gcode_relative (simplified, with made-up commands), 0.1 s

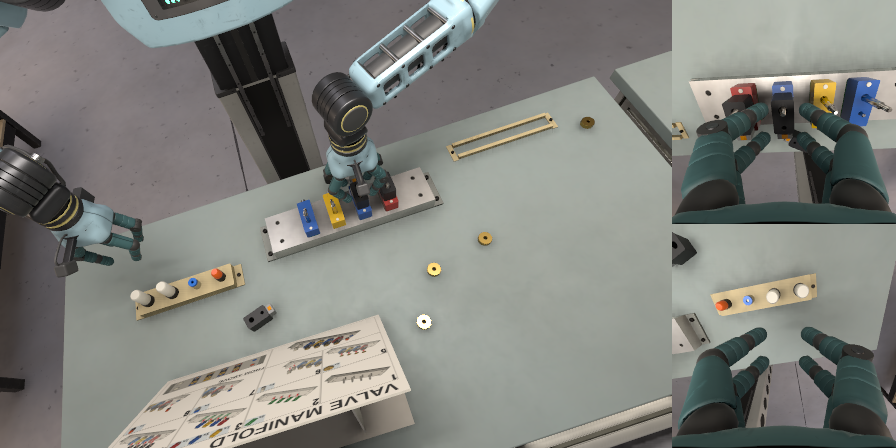R 374 -299 170, 0 0 -100, -18 -98 0, 35, tips 18 -25 131, 19 25 131, -19 25 131, -19 -25 131. L 374 136 112, 1 1 -100, -7 -100 -1, 31, tips 19 23 131, 19 -24 131, -19 -23 131, -19 23 131. Base. Camera 765 66 763, -45 1 -89, 29 95 -14

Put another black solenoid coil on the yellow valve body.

T1 G91 G1 X0.0 Y0.0 Z0.0 A0.0 B0.0 C0.0 S34.4
T2 G91 G1 X-13.2 Y-3.7 Z8.2 A0.0 B-0.1 C-9.3 S33.2
T2 M100 (index) 0.0 1.7 0.0
T2 M100 (middle) 0.0 1.2 0.0
T2 M100 (ring) 0.0 -1.0 0.0
